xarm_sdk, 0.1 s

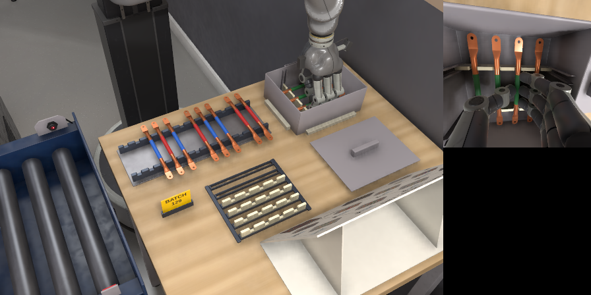R 536 302 872, 14 0 -99, 99 -2 14, 4, tips 0 -14 175, 30 13 178, 0 13 178, -30 13 178. Base. Camera 1222 -352 1714, -58 30 -75, 47 88 -1
arm.set_servo_cartesian([535.8, 302.4, 872.1, 172.2, -0.3, 88.8])
arm.set_gripper_position(20)
arm.move_thumb(0.0, -14.1, 174.8)
arm.move_index(30.3, 12.6, 177.5)
arm.move_middle(0.0, 12.8, 177.5)
arm.move_ring(-30.3, 13.0, 177.6)
base.move(0.0, 0.0, 0.0)

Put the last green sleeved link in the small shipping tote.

arm.set_servo_cartesian([535.6, 302.4, 871.7, 172.1, -0.3, 88.8])
arm.set_gripper_position(0)
arm.move_thumb(0.0, -13.1, 174.3)
arm.move_index(30.3, 12.1, 177.0)
arm.move_middle(0.0, 12.3, 177.0)
arm.move_ring(-30.3, 12.5, 177.1)
base.move(0.2, 0.0, 0.0)
